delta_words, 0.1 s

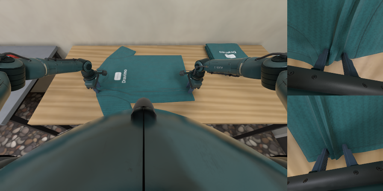R 308 603 440, 0 100 -1, -1 1 100, 38. L -311 603 442, 0 100 0, 0 0 -100, 38. Base. Head 0 57. Camera 1417, 0 84 54, 100 0 0

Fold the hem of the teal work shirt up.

R down 4 near 2 tipaway 0 close 3 L down 4 near 1 tipaway 0 close 2 E500499
